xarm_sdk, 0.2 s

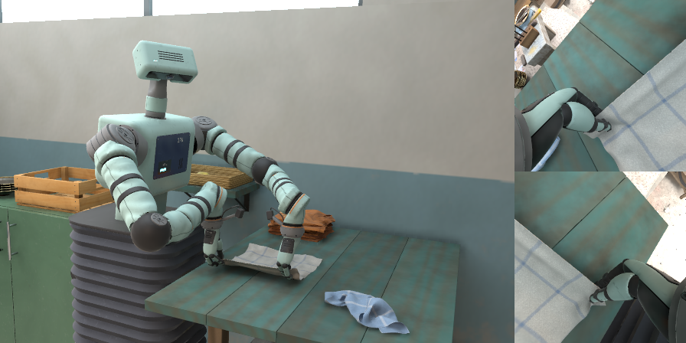R 301 -48 828, 8 61 -79, -10 -78 -62, 0, tips 11 33 106, 18 41 105, 3 42 107. L 510 -50 828, -3 50 -87, -5 87 50, 0, tips 12 -33 106, 19 -42 106, 2 -43 107. Base. Camera 926 -1256 1324, -39 91 -16, 92 40 3
right.set_servo_cartesian([301.0, -47.8, 827.5, -141.8, 0.0, -7.1])
right.set_gripper_position(0)
right.move_thumb(10.8, 33.0, 106.0)
right.move_index(18.4, 41.2, 105.2)
right.move_middle(3.4, 42.4, 106.6)
left.set_servo_cartesian([510.3, -49.5, 828.2, 150.3, 0.0, -176.8])
left.set_gripper_position(0)
left.move_thumb(11.5, -32.7, 106.0)
left.move_index(18.8, -42.2, 105.6)
left.move_middle(2.2, -42.6, 106.8)
base.move(0.0, 0.0, 0.0)

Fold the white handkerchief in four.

right.set_servo_cartesian([300.3, -49.4, 825.9, -141.9, -0.1, -7.1])
right.move_thumb(13.4, 48.3, 102.0)
right.move_index(16.8, 32.5, 101.3)
right.move_middle(3.8, 37.1, 104.1)
left.set_servo_cartesian([510.8, -51.8, 826.2, 150.2, 0.3, -176.8])
left.move_thumb(13.7, -47.9, 101.3)
left.move_index(17.2, -34.1, 102.6)
left.move_middle(3.2, -36.8, 103.9)
